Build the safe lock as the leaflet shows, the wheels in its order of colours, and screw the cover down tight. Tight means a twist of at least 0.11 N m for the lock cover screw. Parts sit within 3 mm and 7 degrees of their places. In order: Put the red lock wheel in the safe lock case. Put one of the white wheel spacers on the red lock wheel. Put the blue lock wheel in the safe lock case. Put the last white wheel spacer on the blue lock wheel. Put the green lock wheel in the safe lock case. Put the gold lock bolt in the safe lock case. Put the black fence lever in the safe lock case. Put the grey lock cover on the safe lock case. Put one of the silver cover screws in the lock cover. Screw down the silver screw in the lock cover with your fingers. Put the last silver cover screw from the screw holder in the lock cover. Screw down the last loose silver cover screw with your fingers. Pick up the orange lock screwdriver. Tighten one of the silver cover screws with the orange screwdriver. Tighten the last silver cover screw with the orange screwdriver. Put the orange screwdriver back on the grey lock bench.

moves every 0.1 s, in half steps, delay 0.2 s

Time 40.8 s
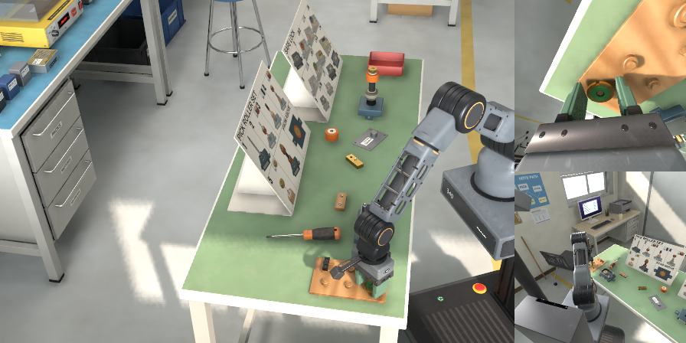C538 R553830545500600500440500580048e604726584

hold
hold
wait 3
R500484500
R500466503
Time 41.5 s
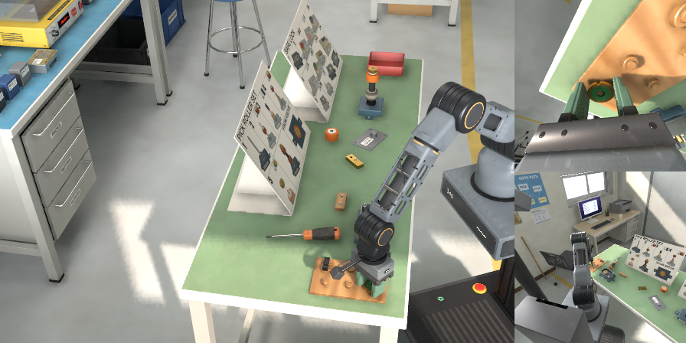C538 R553830545500600500440500580041e604726584

R500446511
R502438521500508500500
R504454534500540500500
R507476545503574500500
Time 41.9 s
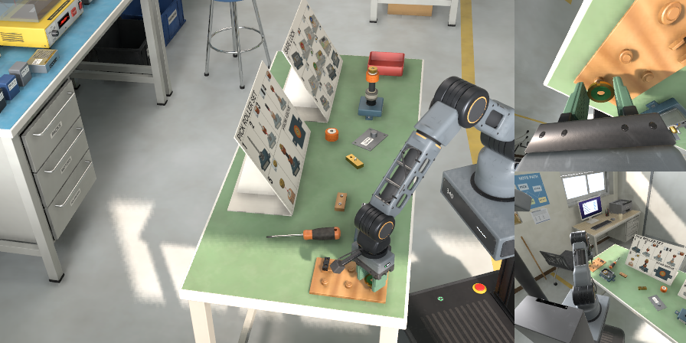C538 R553824546500600500440500580041e606722586

R509492555503588500500
R510496563500592500500
R510498569500592500500
R508500568501592501500
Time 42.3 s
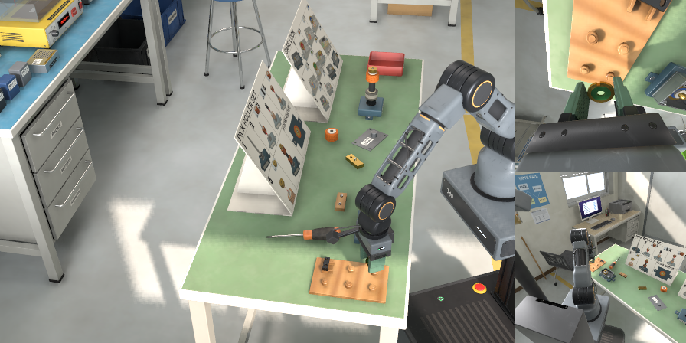C538 R554817555500600500481500598041e610715592

R510500569501592501500
R511500567500590500500
R510500569500592500500
R510500569501592499500
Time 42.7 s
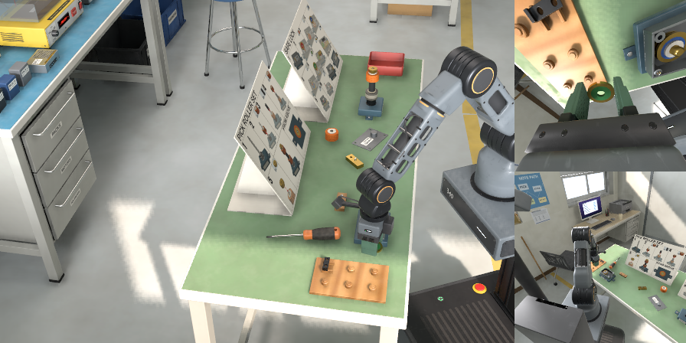C538 R556817570500600500548500588041e612711599

R511498567503592500500
R510498566503592500500
R509502558501590501500
R508506551500584500500
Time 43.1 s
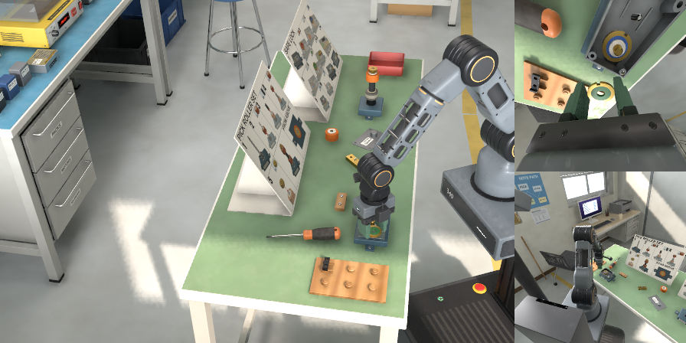C538 R559817586500600500596500530041e615707608

R506510541500556500500
R503514530500528500500
R502510515
R502504504
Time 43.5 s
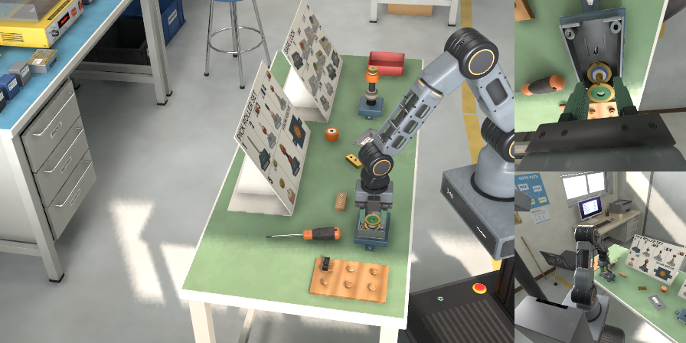C538 R560818596500600499598500481041e615706611

hold
hold
hold
hold
hold
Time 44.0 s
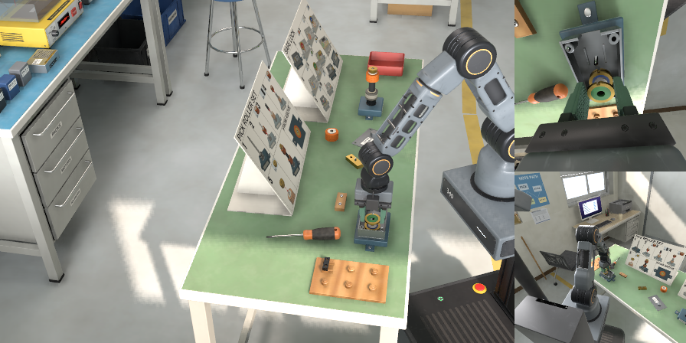C538 R561820598500600500597500478041e614706612

R500506503
R502512504
R503512503
R501510501
R500512500
R500514500
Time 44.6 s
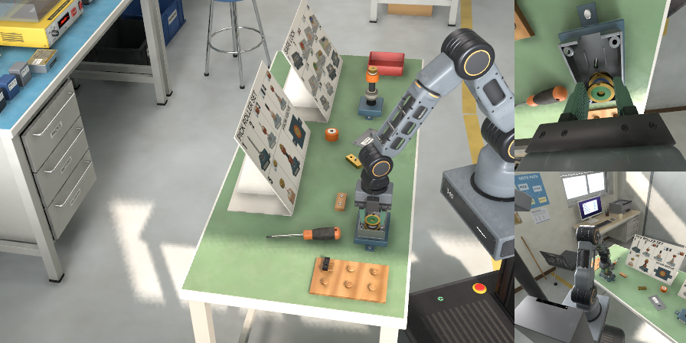C538 R561822598500600500597500478041e613707611

R500510500
hold
hold
hold
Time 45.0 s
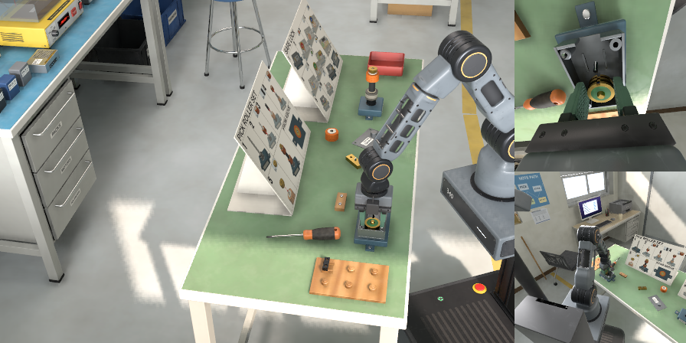C538 R561824598500600500597500478041e612708611

R500500500500500500515
R500500500500500500504
hold
hold
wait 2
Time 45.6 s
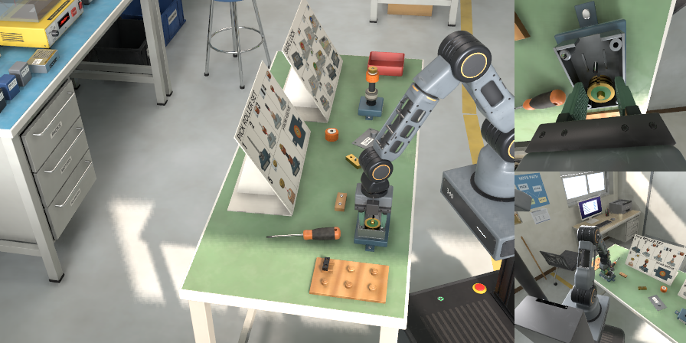C538 R561824598500600500597500478045e612708611

hold
R500486500
R500474503
R499466516500498500500
R497470535500494500503
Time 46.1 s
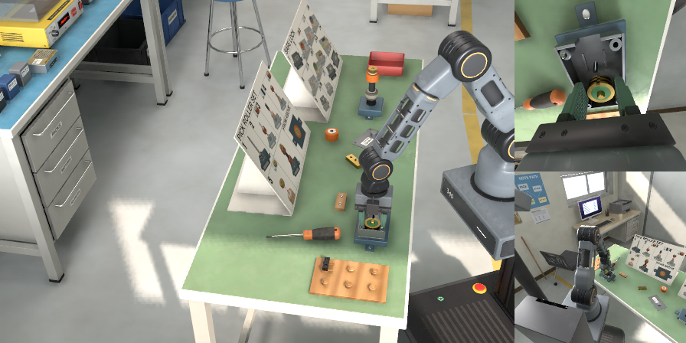C538 R561823598500600500597500478045e612707611

R496480567500484500500
R497492592500474500497
R496498608500470500500
R494500609500472500493
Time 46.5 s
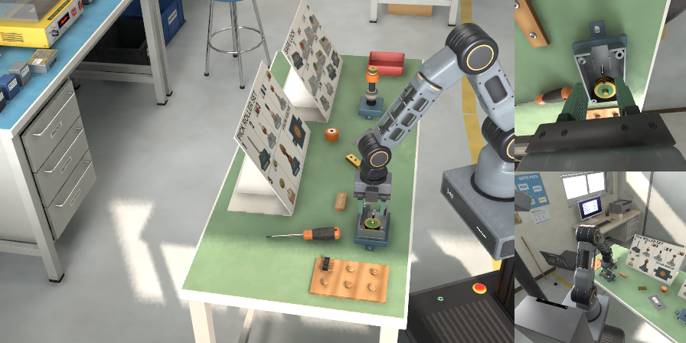C538 R561817608500600500599500486046e617704618

R494500609501472499500
R495500612501472499497
R494500609501472501500
R494502609501472501500
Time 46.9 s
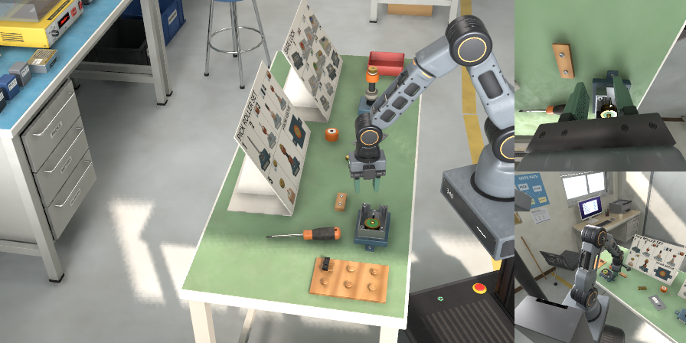C538 R560817632500600500600500507039e616705627

R493500611500472500500
R495502612500472500500
R494500609501472501500
R494504606501472499497
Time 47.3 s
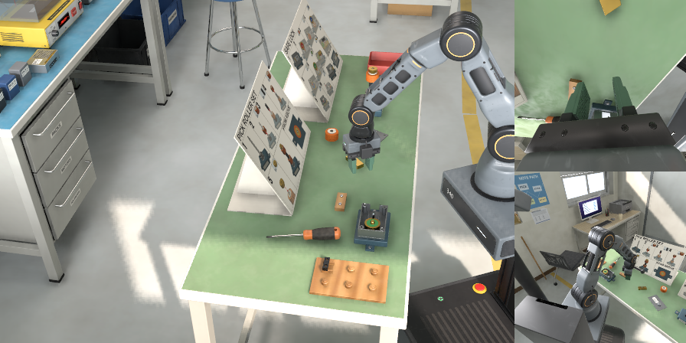C538 R559817656500600499596500527039e614707637

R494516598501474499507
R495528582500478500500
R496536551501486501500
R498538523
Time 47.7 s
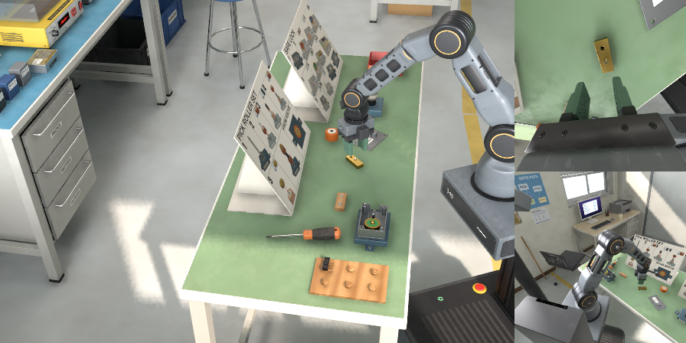C538 R558818675500600500590500544039e612711644

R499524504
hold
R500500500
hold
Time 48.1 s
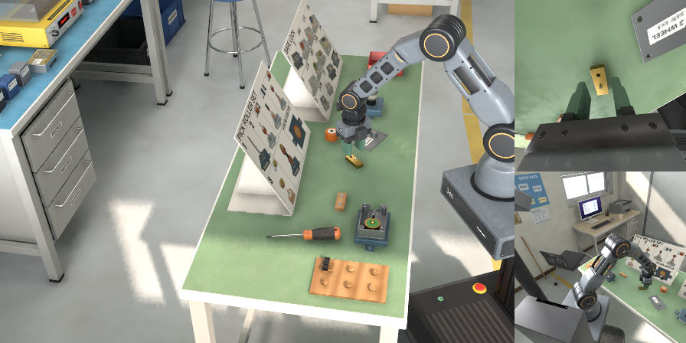C538 R558825682500600500587500550036e608715650

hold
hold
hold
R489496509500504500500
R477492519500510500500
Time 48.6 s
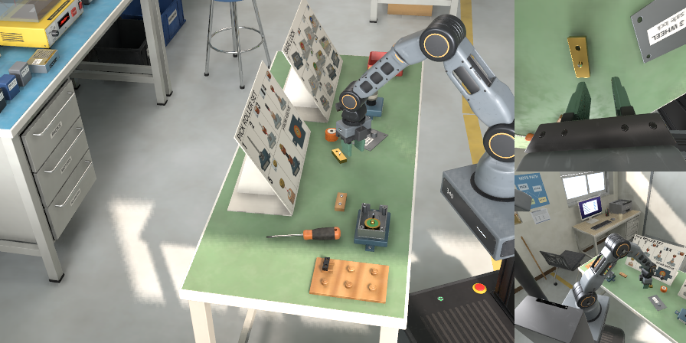C538 R558825682500600500587500549036e608715650

R464494533500518500500
R458500537500522500500
R463506531500518500500
R475508521500510500500
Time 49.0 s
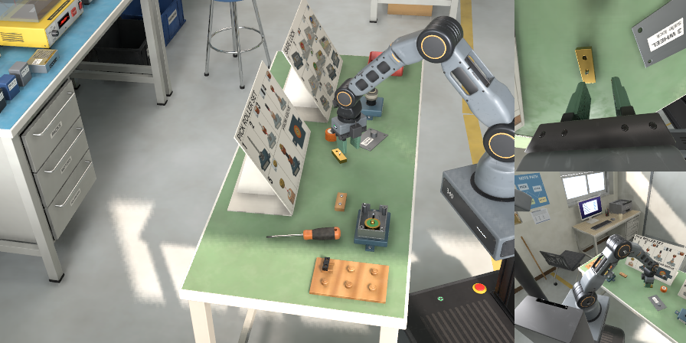C538 R553824686500600500590500543036e606718651

R488506510
R496502504
hold
hold
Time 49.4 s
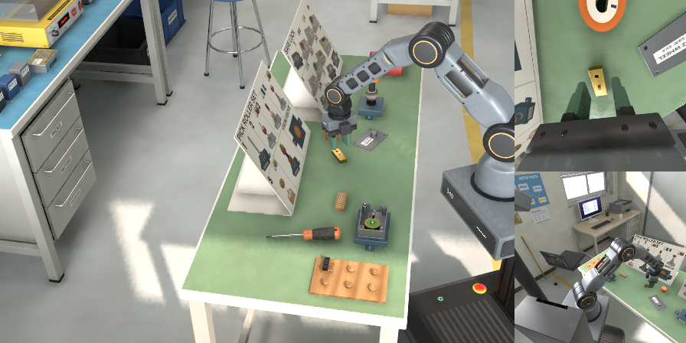C538 R548825691500600500594500535036e603723654

hold
hold
hold
R494512503
R490524507500502500500
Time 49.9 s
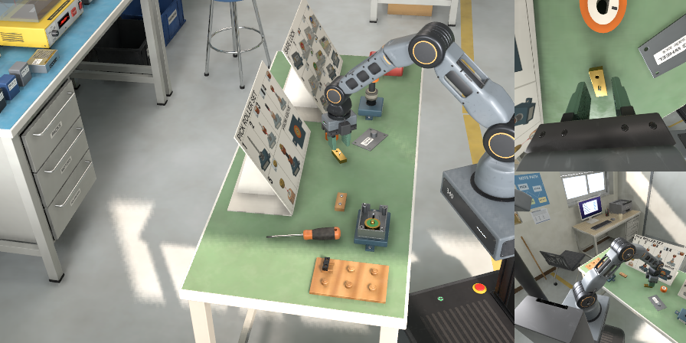C538 R548825691500600500594500535036e603723654

R492530506
R497526503
R500522500
R501522499
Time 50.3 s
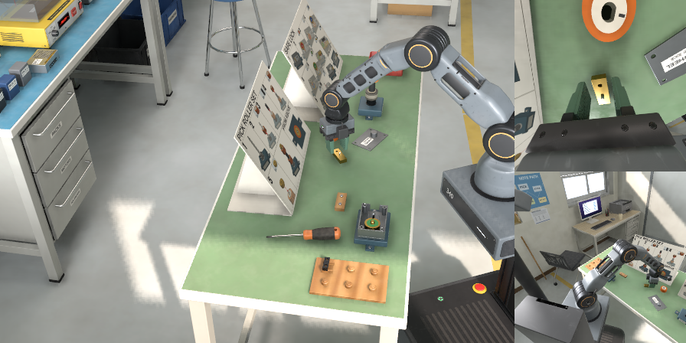C538 R546830692500600500594500534036e600726656

R500514500
hold
hold
R500500500500500500478
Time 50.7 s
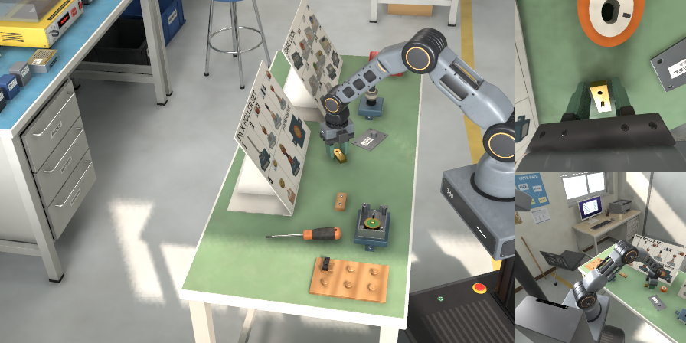C538 R546833692500600500594500534036e599728657

hold
hold
hold
hold
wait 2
